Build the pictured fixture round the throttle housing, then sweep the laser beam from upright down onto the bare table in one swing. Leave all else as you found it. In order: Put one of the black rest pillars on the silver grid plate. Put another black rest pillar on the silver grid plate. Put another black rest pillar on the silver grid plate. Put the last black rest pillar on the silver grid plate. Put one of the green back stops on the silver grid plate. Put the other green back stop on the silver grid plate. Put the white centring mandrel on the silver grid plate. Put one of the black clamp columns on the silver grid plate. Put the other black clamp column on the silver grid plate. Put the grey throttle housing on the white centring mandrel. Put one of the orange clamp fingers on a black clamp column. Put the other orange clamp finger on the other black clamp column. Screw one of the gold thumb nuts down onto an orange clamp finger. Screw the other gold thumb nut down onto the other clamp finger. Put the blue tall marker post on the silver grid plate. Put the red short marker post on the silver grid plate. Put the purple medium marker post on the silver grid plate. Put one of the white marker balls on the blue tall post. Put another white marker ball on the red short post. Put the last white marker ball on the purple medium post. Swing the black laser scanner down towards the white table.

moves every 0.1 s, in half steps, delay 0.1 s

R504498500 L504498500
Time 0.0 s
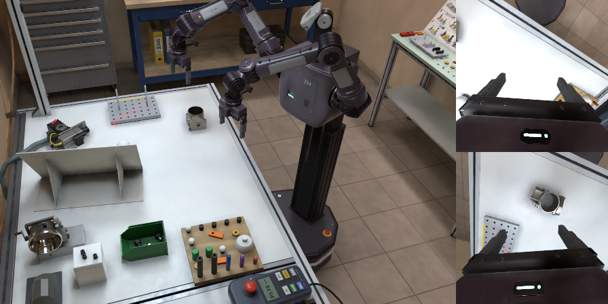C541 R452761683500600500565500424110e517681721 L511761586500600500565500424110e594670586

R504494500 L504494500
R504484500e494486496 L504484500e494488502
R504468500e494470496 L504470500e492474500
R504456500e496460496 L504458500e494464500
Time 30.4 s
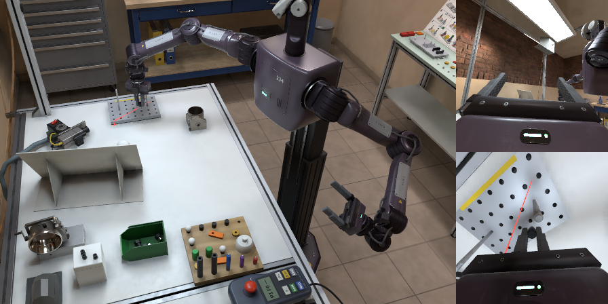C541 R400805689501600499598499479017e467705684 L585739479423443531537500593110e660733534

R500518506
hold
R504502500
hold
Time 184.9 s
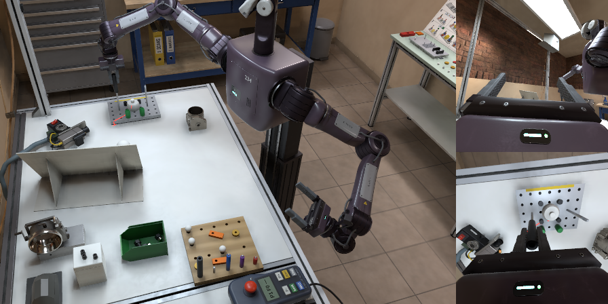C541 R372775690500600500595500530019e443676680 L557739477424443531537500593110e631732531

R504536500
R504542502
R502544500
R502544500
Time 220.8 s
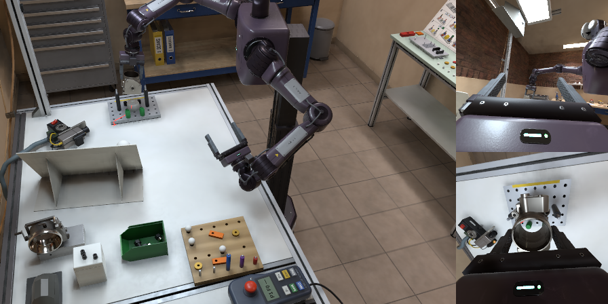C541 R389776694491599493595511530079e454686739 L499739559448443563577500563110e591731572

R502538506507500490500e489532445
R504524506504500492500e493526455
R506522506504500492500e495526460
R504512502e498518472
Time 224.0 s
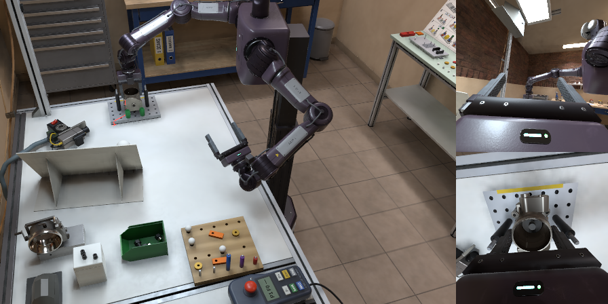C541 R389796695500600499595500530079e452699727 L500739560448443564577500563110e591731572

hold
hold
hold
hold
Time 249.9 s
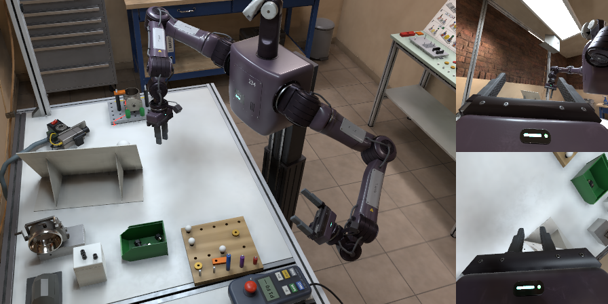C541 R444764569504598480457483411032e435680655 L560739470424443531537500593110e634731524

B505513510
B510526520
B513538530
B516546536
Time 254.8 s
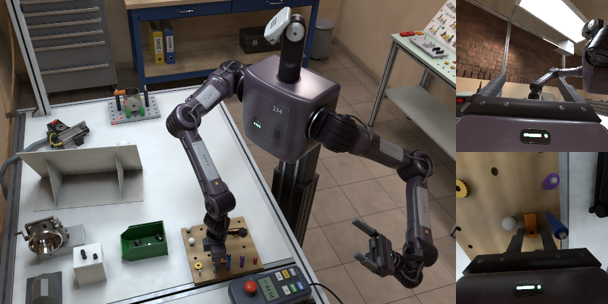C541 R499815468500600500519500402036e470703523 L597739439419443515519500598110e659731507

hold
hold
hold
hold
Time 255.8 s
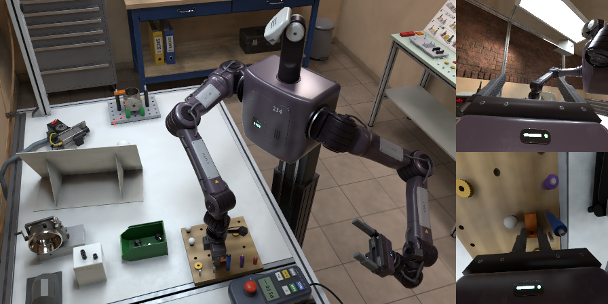C541 R499812468500600500519500402021e470702524 L597739439419443515519500598110e659731507

R471426540500510500500
R452440567500516500500
R434460590500522500500
R428478600500524500500
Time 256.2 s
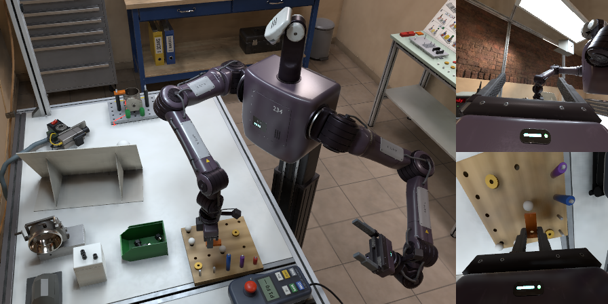C541 R491799479500600500510500400021e460692532 L597739439419443515519500598110e659731507

R428490600500524500500
R430496600502524500500
R430498598502524500500
R434504594500522500500
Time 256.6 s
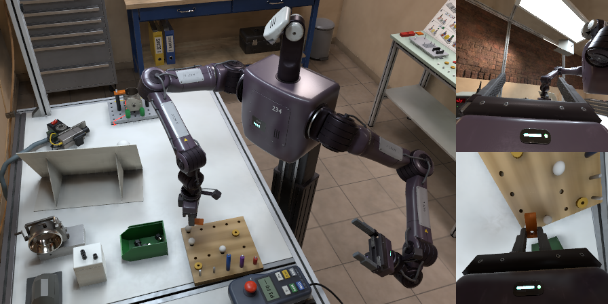C541 R475796500500600500491500400021e444689552 L597739439419443515519500598110e659731507

R440508586500520500500
R456510565502516500500
R471512540502510500500
R487510517
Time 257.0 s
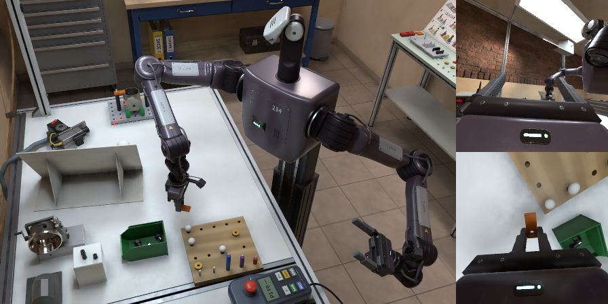C541 R464798516500600500478500403021e437689571 L597739440419443515519500598110e659731507

hold
hold
hold
hold
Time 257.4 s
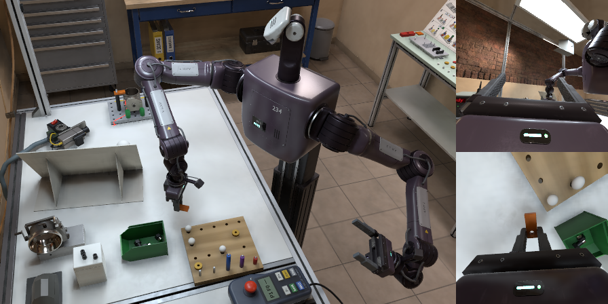C541 R463799517500600501477500403021e437690573 L597739439419443515519500598110e659731507

R500498504 B492496494
B479490483
R501498510498500500500 B466485472
B456481465
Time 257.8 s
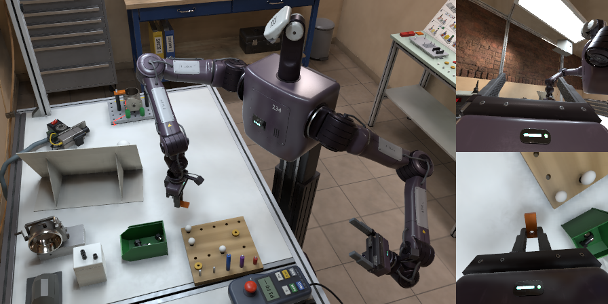C541 R463800529500600501472501404021e440690588 L594740444420443519523499597110e660731511

R503496512 B450478461
B450477461
B455480464
B464484472
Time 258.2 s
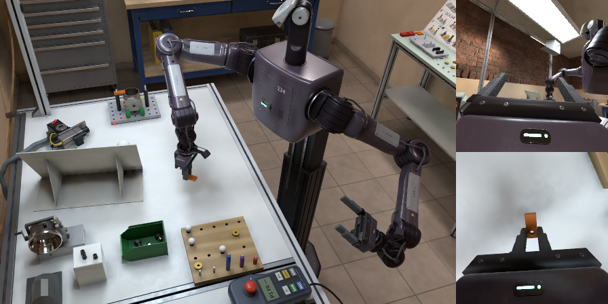C541 R469799565500600499461499408021e453690624 L590738467423443528534500594110e662731521

B478490482
hold
hold
hold
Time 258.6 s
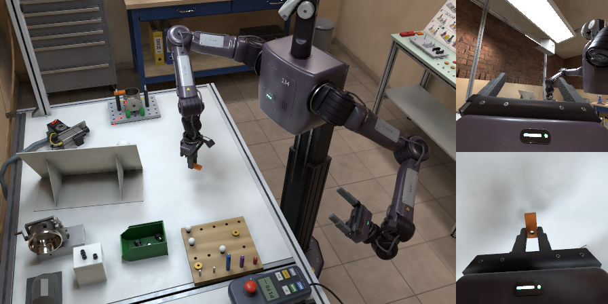C541 R472799573500600500459500409021e457690633 L588739471424443531537500593110e662731524

hold
hold
hold
hold
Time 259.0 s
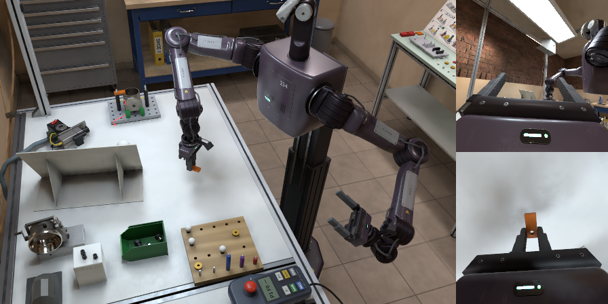C541 R471799572500600500459500409021e457690633 L588739470424443531537500593110e662731524

hold
hold
R486490507500508500500
R471476516498518500500 L502498504
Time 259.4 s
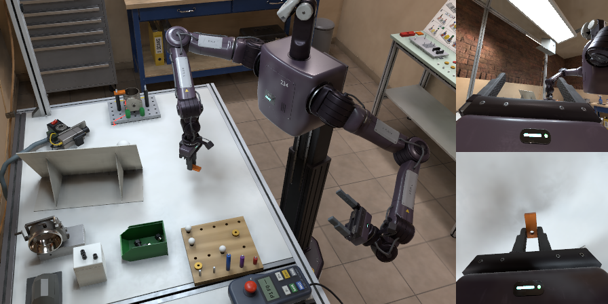C541 R470799572500600500456500410021e457689634 L588739469424443531537500593110e662731524

R450458527498530500500
R432444536496542500500
R415432545490550499500
R407428550486556501500
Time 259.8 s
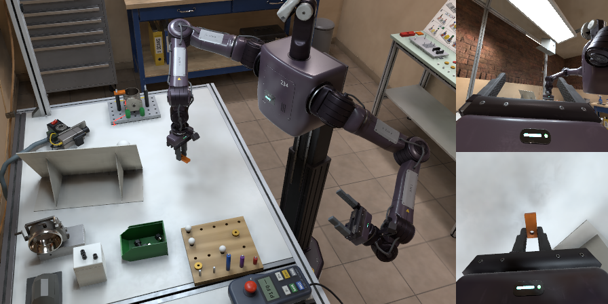C541 R456787579500600496432497427021e459686649 L588739470424443531537500593110e662731524

R406438562484558503500
R407454574484558503500
R408472586488560501500e535516574
R412486597494562500500e531514556
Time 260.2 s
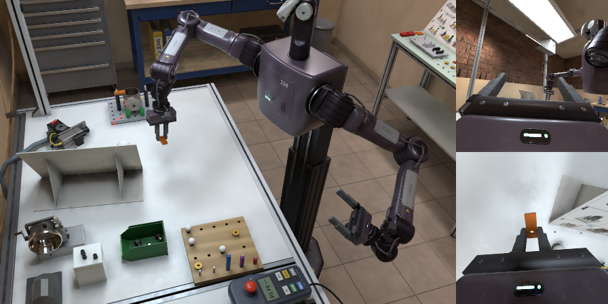C541 R437777592495599486409490459021e465688666 L588739470424443531537500593110e662731524

R415494603498562500500e525514542
R419498609500562500500
R429500614500560500500
R436500620500558500500
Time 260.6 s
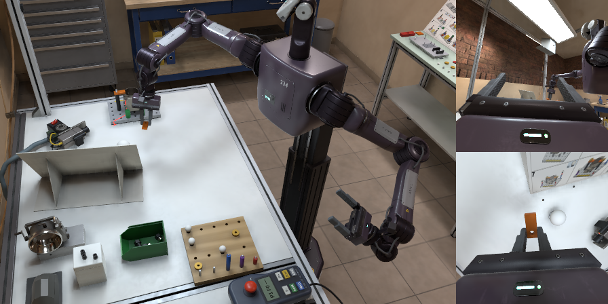C541 R419776615490599488401490506021e472691677 L588739470424443531537500593110e662731524

R446500627500558500500
R454498629500556500500
R464498630500554500500
R472498632500554500500
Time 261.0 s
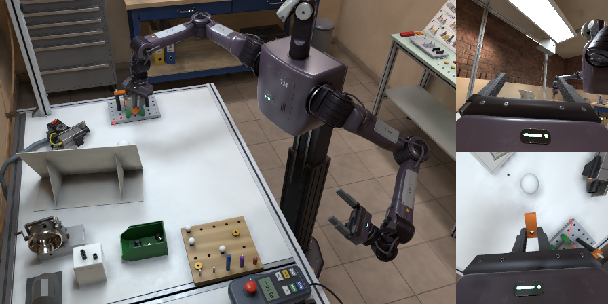C541 R406776646486599493415492552021e479697686 L588739470424443531537500593110e662731524

R480498633500554500500
R488498635502552500500
R496500636502552500500
R504502634502550500500
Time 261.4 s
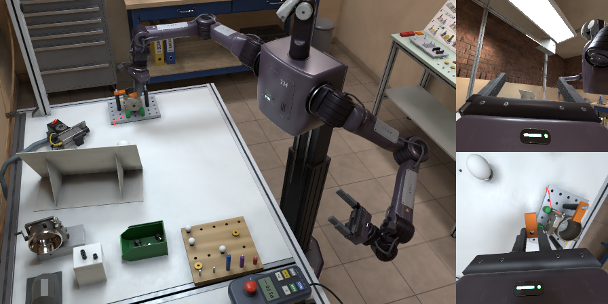C541 R402776676485599499442492581021e484700691 L588739470424443531537500593110e662731524

R510502627502546500500
R513502609502540498500
R514510571499526490500
R510516533497512482500
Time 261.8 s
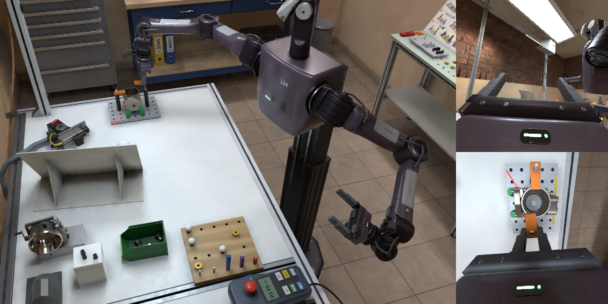C541 R405778699489599502468495595021e484700691 L588739471424443531537500593110e662731524

R505516510497504482500
R504512500497502484500
hold
R504498498
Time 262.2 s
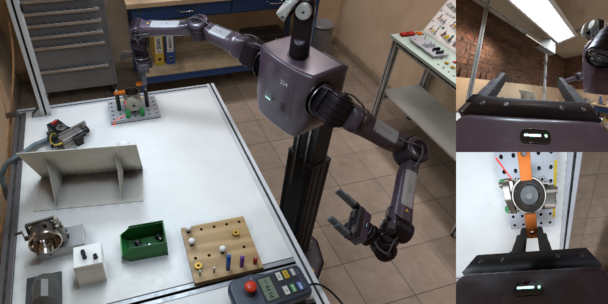C541 R405781700500600500470500595021e475698682 L588739470423443531537500593110e662731524

hold
hold
hold
hold
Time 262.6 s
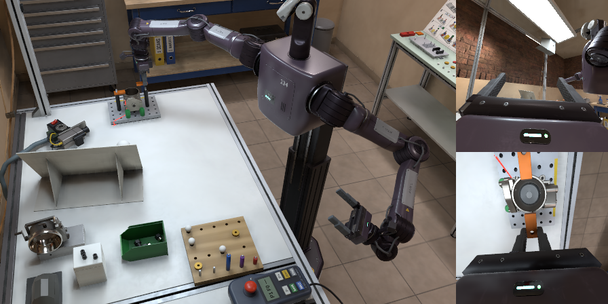C541 R405781701500600500470500595021e475698682 L588739471424443531537500593110e662731524

hold
hold
hold
hold
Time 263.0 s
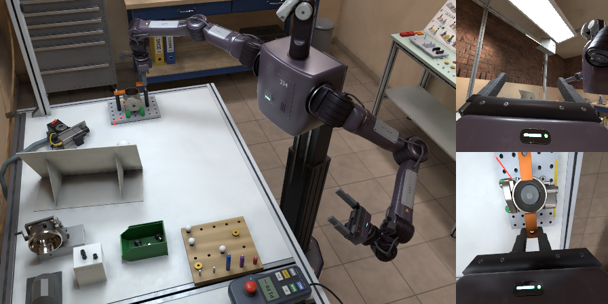C541 R405781700500600500470500595021e475698681 L588739470424443531537500593110e662731524

hold
R504498498
R504498496
R504496498
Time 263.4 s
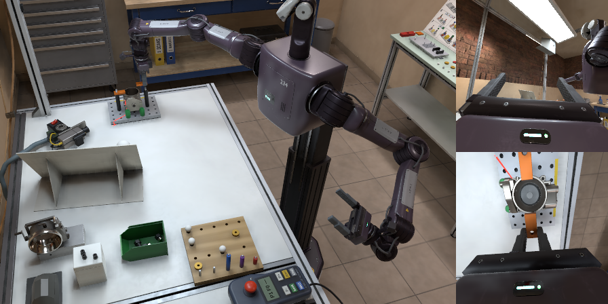C541 R405781700500600500470500595021e475698682 L588739470424443531537500593110e662731524

hold
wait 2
R504500500
R506502502
R506504502
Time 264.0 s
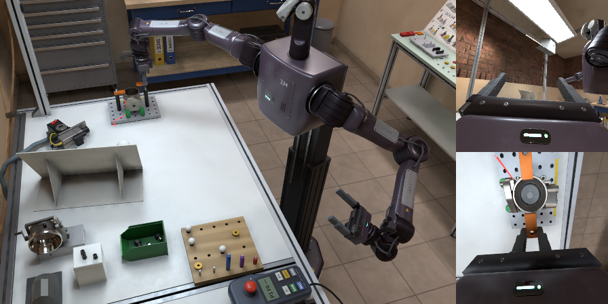C541 R405781700500600500470500595021e475698682 L588739470424443531537500593110e662731524

R504506500
R502506500
R502506500
R504508500
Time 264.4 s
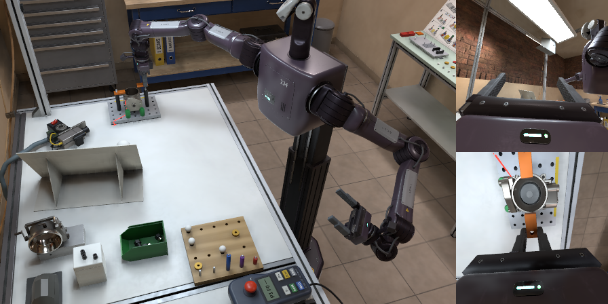C541 R406783701500600500470500595021e475699682 L588739470424443531537500593110e662731524

R504508498
R502508500
R502508500
R502508500
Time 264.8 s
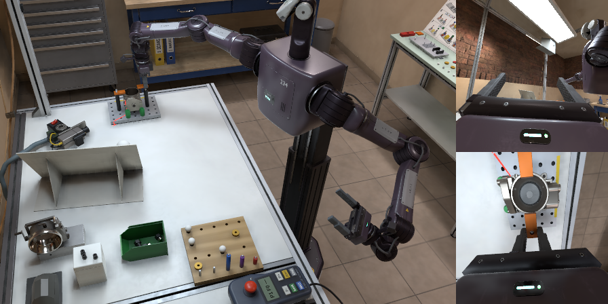C541 R406785701500600500470500595021e475699682 L588739470424443531537500593110e662731524

R502508498
R504506500
R504506500
R502508500
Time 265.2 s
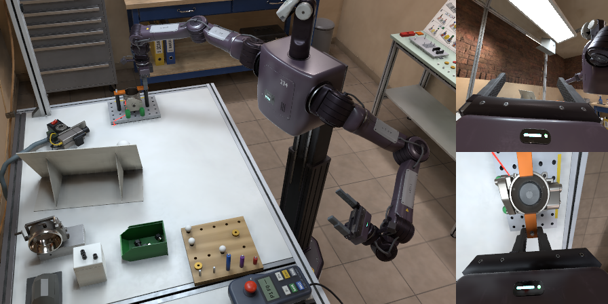C541 R406787701500600500470500595021e475700682 L588739470424443531537500593110e662731524

R502508500
R504508500
R504508498
R502498500
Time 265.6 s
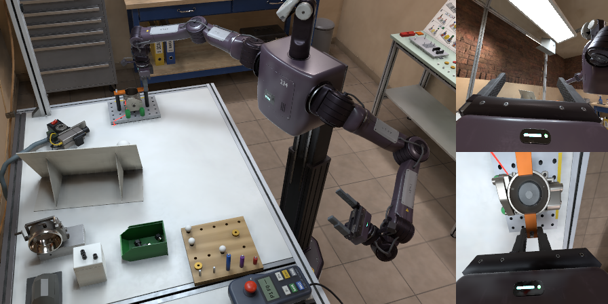C541 R406789701500600500470500595021e475700681 L588739470424443531537500593110e662731524

hold
R502498500
hold
hold
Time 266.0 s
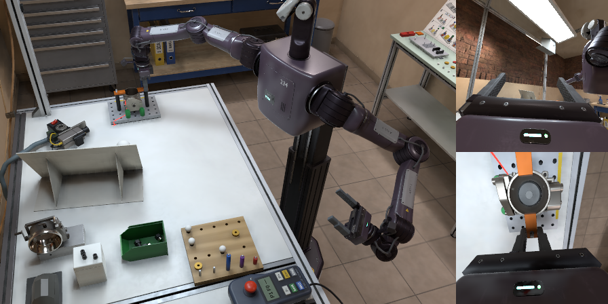C541 R406789701500600500470500595021e475700681 L588739470424443531537500593110e662731524

hold
R504498500500500500511
hold
hold
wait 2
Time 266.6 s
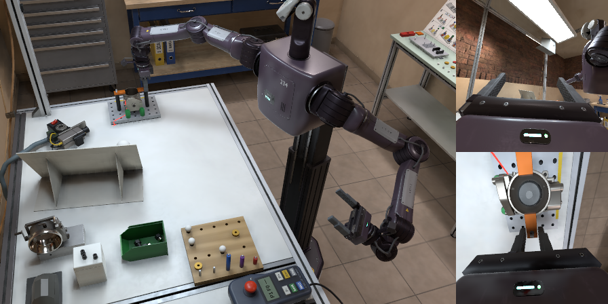C541 R406789701500600500470500595032e475700681 L588739470424443531537500593110e662731524

hold
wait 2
R502478498
R502458496
R497450478500498506500
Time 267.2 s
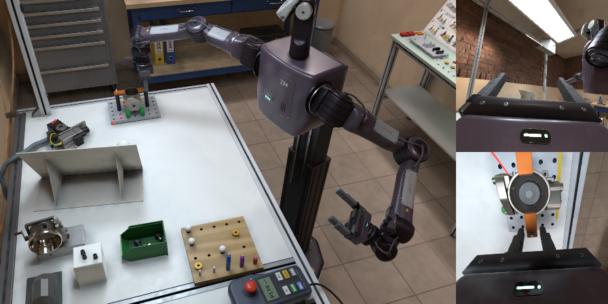C541 R406786700500600500470500595032e475699682 L588739470424443531537500593110e662731524

R493450453501496512500
R487462417501492518500
R485478383499490518500
R490488367497490512500
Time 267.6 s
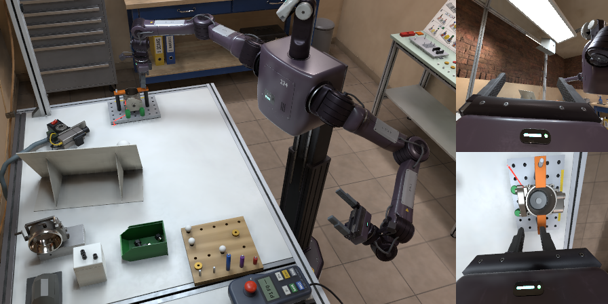C541 R403778687490599500466497594032e483700690 L588739471424443531537500593110e662731524

R501492364496488506500
R510496364494486502500
R522496365494486500500
R532496368494488500500
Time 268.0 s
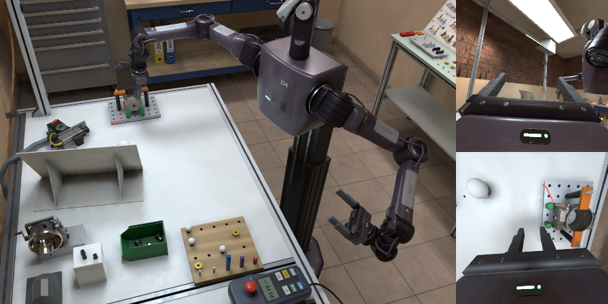C541 R403777661486599497459497591032e481699688 L588739470424443531537500593110e662731524

R540496372494486498500
R550496375492486498500e479486477
R560496379492486498500e481486477
R573496386494484498500e483490481
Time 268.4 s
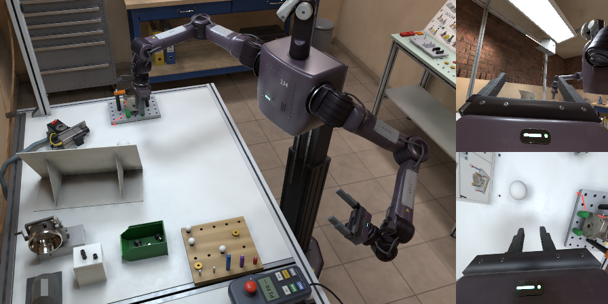C541 R411776632487599491450501586032e477697683 L588739470424443531537500593110e662731524

R585496395494484496500e483492479
R598496408494484496500
R607496423496484496500
R610496435496484494500
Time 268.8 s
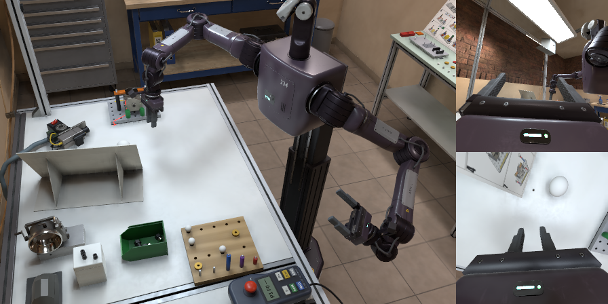C541 R429775609491599487440505580032e473695680 L588739470424443531537500593110e662731524

R606498444496484494500
R581498461496488496500
R554498475498492496500
R527498490
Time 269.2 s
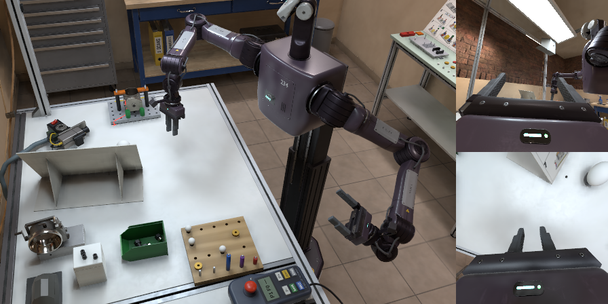C541 R453775596496599484431509572032e471695677 L588739470424443531537500593110e662731524

hold
R500500504498500500500
hold
hold
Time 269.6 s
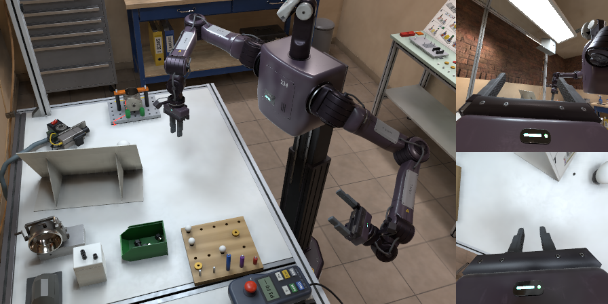C541 R455775595497599483431510571032e471695677 L588739470424443531537500593110e662731524

hold
hold
R500500502
R498500502
hold
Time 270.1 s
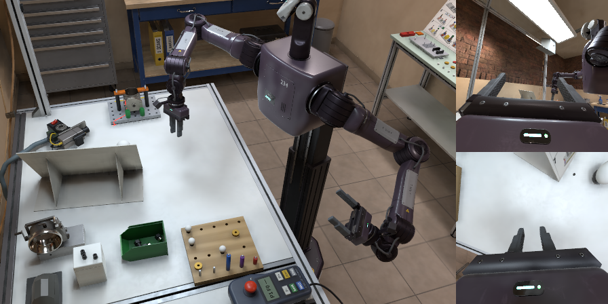C541 R454775595497599483431510571032e471695677 L588739470424443531537500593110e662731524

R502500502
R502500502
hold
B504502503
B514507510
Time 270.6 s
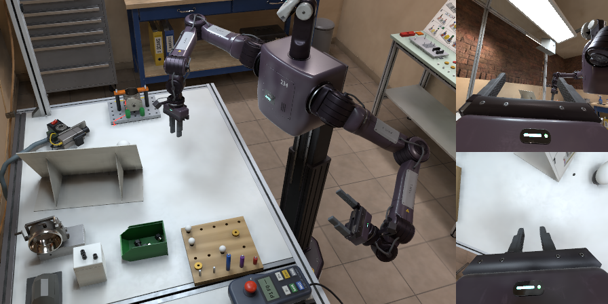C541 R454775595497599483431510571032e471695677 L588739470424443531537500593110e662731524

B527514520
B535518526
B537519527
B530516522
